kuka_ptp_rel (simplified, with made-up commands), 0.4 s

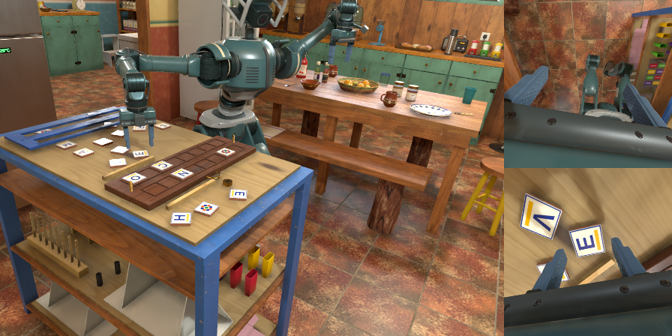R joints 87 124 -88 106 -88 88 0, 173 -609 57, 1 1 -100, 31 95 1, 66. L joints 153 49 -119 107 -47 100 -128, 349 228 310, 0 0 -100, 0 -100 0, 110. Torso joints 338. Base. Camera 1274 -1145 557, -64 63 -43, 67 74 7

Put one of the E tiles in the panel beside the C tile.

R: PTP_REL {A1 1.60, A2 -0.26, A3 -4.30, A4 0.20, A5 -2.41, A6 -2.57, A7 0.50}
L: PTP_REL {A1 -0.18, A2 0.22, A3 -0.16, A4 0.55, A5 -0.26, A6 -0.43, A7 0.16}
SET_torso({t1 3.5})
